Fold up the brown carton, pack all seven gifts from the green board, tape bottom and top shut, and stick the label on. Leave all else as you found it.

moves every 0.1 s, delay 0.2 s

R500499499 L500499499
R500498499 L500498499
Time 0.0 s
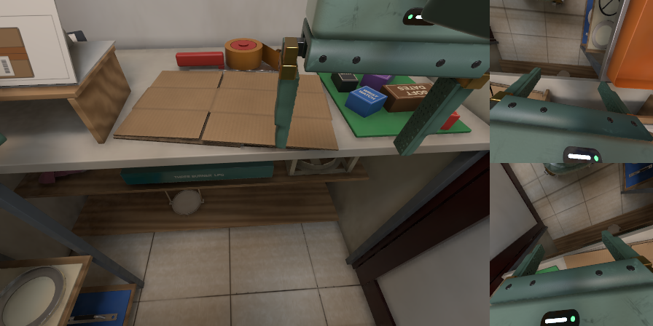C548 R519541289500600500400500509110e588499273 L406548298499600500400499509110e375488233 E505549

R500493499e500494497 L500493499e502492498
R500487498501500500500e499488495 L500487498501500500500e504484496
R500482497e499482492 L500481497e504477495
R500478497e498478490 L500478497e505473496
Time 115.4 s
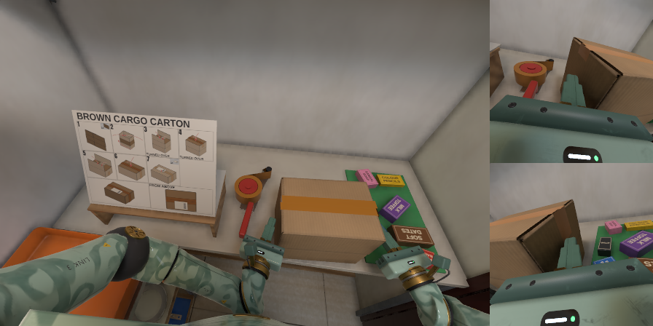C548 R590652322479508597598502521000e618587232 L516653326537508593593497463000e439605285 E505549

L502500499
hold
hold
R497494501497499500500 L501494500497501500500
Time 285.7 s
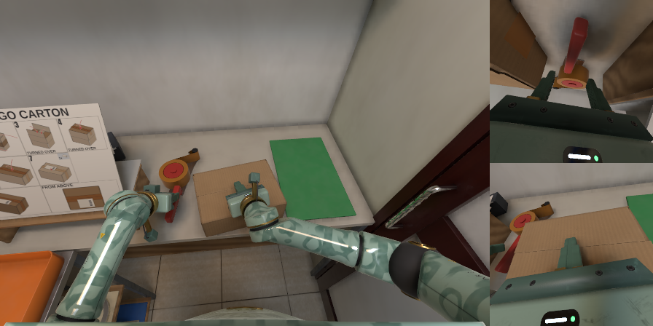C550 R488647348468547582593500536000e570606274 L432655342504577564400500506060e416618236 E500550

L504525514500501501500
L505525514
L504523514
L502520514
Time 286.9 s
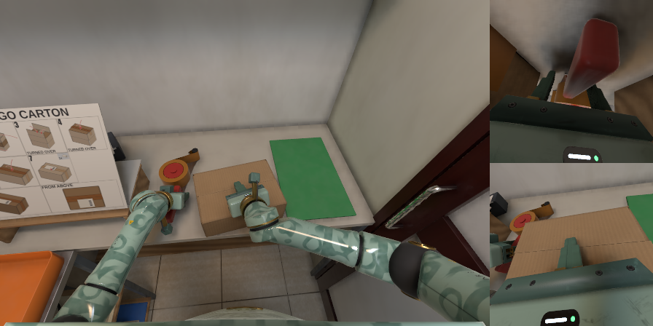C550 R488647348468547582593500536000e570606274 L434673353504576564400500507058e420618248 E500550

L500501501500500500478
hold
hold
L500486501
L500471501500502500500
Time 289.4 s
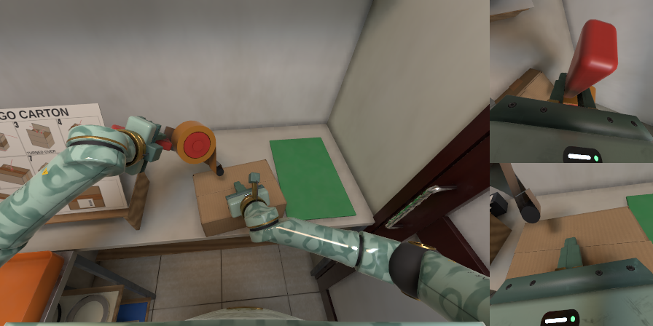C550 R488647348468547582593500536000e570606274 L443597347505563577554433551022e383589270 E500550

L535477495505516520500
L541483500503513516500
L548489506501509512500e549505532
L553493510500505509500
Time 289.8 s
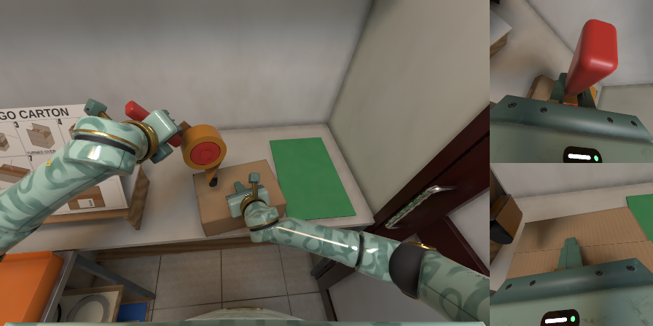C550 R488647348468547582593500536000e570606274 L456587343505560580584454529022e394588283 E500550

L558497513499502506500
L560499515499501505500
L561500516499501504500
L560501515499501504500
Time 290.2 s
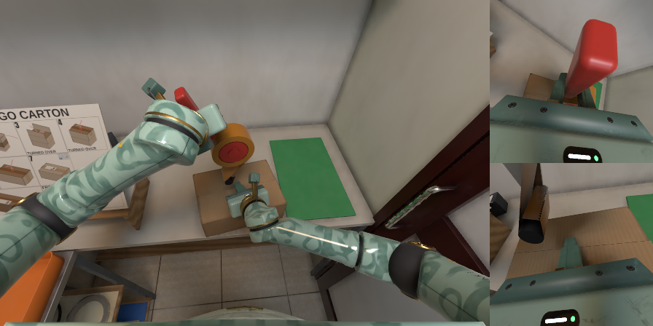C550 R488647348468547582593500536000e570606274 L478586348501561579591467524022e420589295 E500550

L561501515498501504500
L559501515498501505500
L555505514498501504500
L548510513499501503500
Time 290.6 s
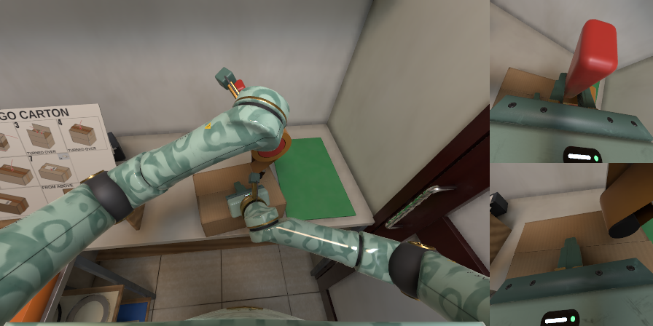C550 R488647348468547582593500536000e570606274 L504586354496563578594476524022e444581300 E500550

L538517510499501503500
L528525508499500503500
L516534505499500502500
L508539503
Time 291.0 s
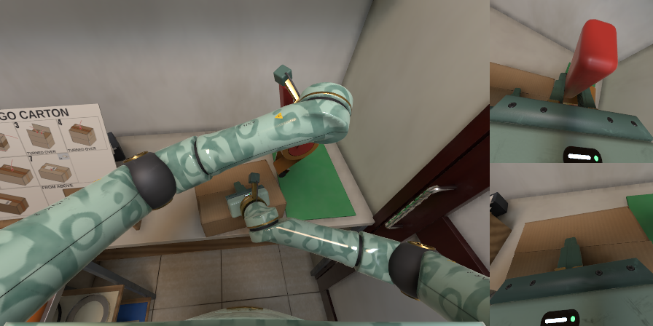C550 R488647348468547582593501536000e570606274 L522592358492563577595483524022e460574300 E500550

L503544502499501500500
L501542501499500501500
L500528500
hold
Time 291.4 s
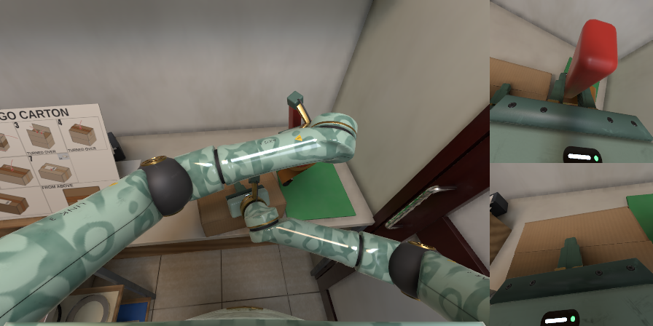C550 R488647348468547582593500536000e570606274 L526606359490563577596485524022e462576298 E500550

hold
L498500501
hold
hold
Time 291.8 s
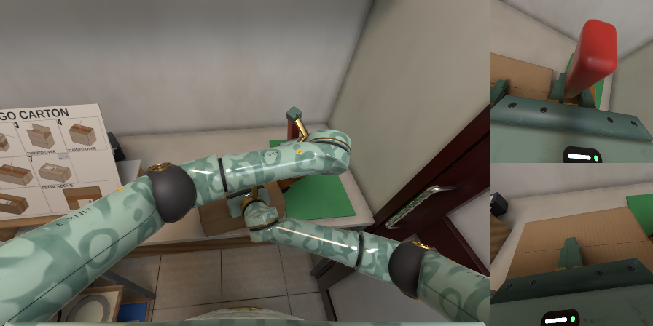C550 R488647348468547582593500536000e570606274 L526613359490564576596486525022e463578296 E500550

L499500501
L499500501500500499500
hold
hold
L494501499500500500500
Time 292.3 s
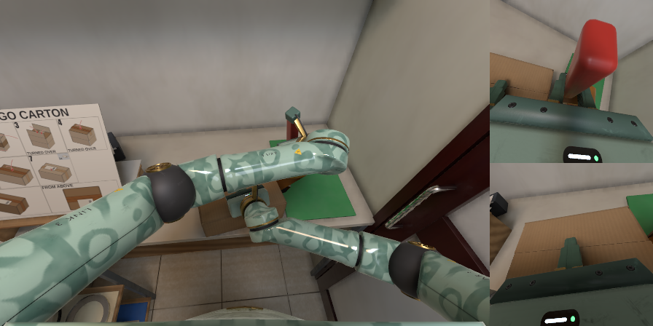C550 R488647348468547582593500536000e570606274 L526613359490564576596486525022e462578297 E500550

L489503497499500501500
L488502497
L490500498500500501500
hold
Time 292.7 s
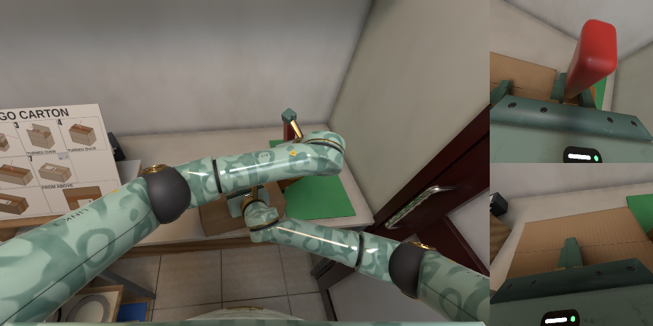C550 R488647348468547582593501536000e570606274 L524614358490565576596486525022e460579297 E500550

L495500500
hold
hold
L496494500
L495487500
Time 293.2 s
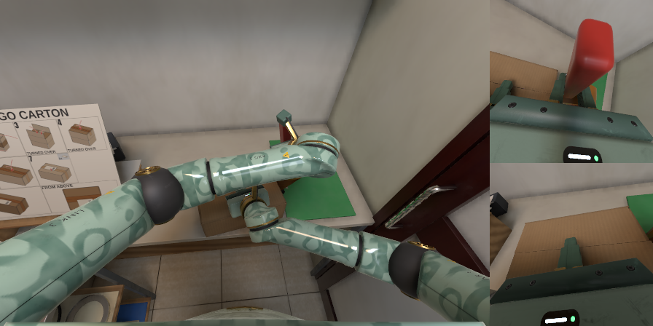C550 R488647348468547582593501536000e570606274 L522614358490564576596485525023e457580297 E500550

L494482500500500501500
L492481499500500500500e492496505
L487484498501500496500
L483488498502500494500
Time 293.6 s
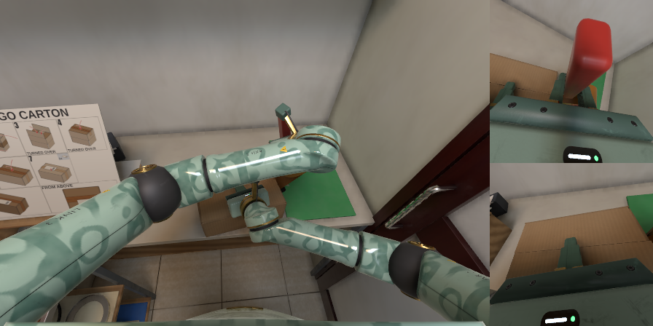C550 R488647348468547582593501536000e570606274 L520608358492564576595483525023e455580298 E500550

L480493497503500492500
L480495496503500492500
L480498496502499492500
L480499496502499492500
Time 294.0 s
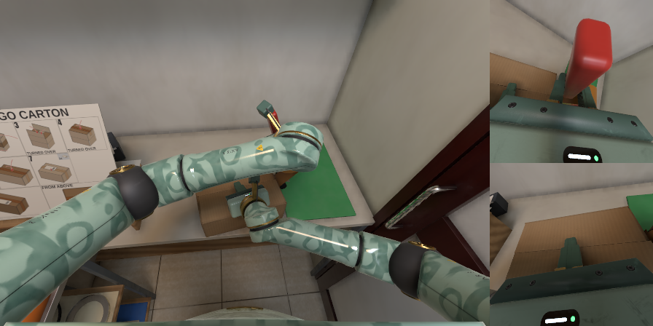C550 R488647348468547582593501536000e570606274 L514605356501562579592469523023e443583299 E500550

L480501496502500491500
L480502496503500491500
L480504496503500491500
L480505496502499492500
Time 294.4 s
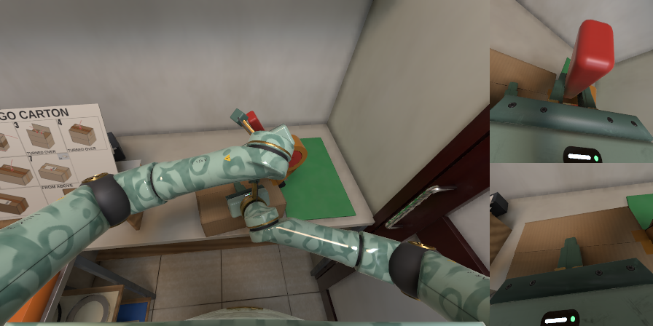C550 R488647348468547582593501536000e570606274 L506605354511557581586453522023e431587297 E500550

L480505497502500492500
L480506496502500492500
L480507496502500493500
L481508496501499494500
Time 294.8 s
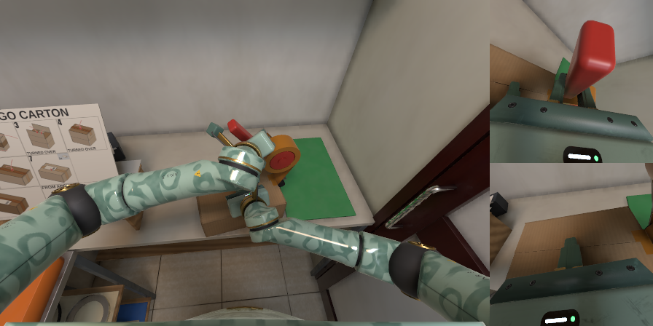C550 R488647348468547582593501536000e570606274 L499607352520551584577439519022e418589293 E500550

L480507496501499495500
L479506496500500497500
L478505496500500499500
L478503495e479494494
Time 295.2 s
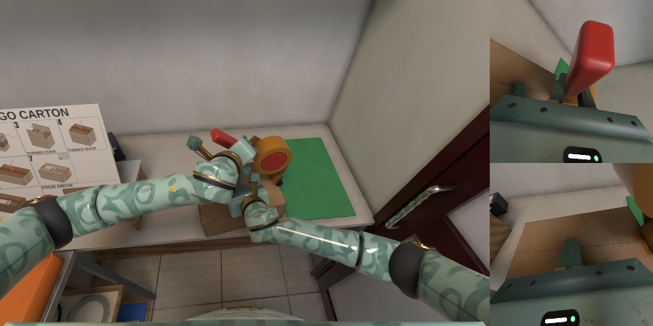C550 R488647348468547582593501536000e570606274 L491609350525547585570431518022e407591289 E500550

L476500494499500504500
L475498494498500506500
L482499497
hold
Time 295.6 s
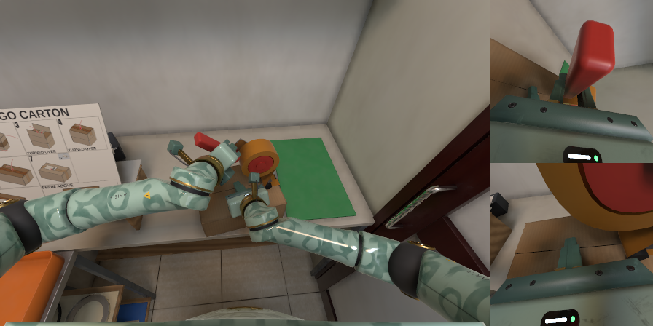C550 R488647348468547582593501536000e570606274 L481608348524548584571432518022e398588286 E500550

hold
hold
R504500494 L498501501
R507494487 L495501500
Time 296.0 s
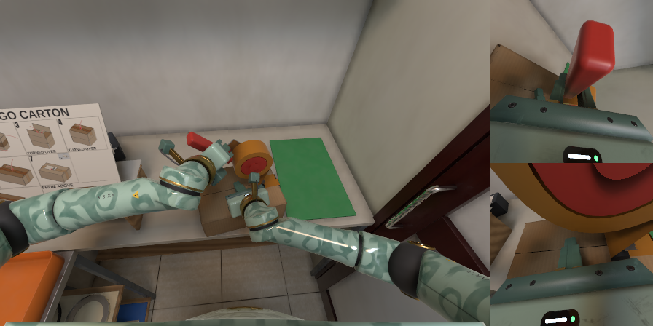C550 R488647348468547582593501536000e570606274 L480608347524548584572433518022e396587285 E500550

R513493478 L493500499
R518495470 L494500498500500503500
R518500471 L494500498
R514504479 L494500498
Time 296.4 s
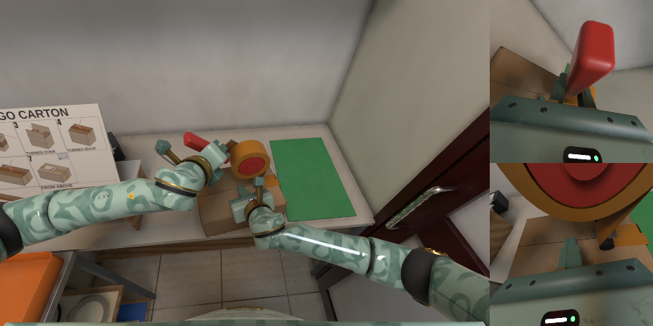C550 R493645339468549581593501536000e577607269 L477608347523548584572433518022e394586284 E500550

R507508489 L493501499499500502500
R502510496 L493501499
R500508499 L491501498
L489502497500500501500
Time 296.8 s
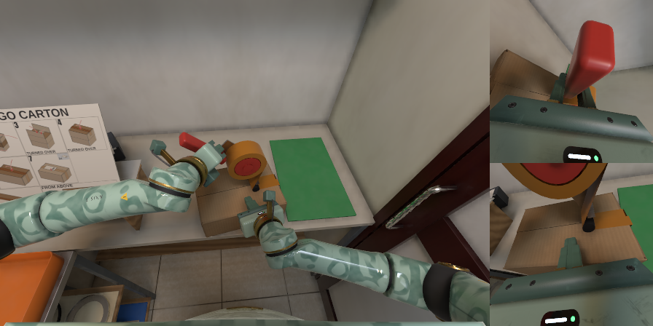C550 R496647334468548582593500536000e581608265 L475608346523549584572433518022e392585283 E500550

L485503497500500500500
L481504496500500499500
L477506495500499498500
L474507494501499497500
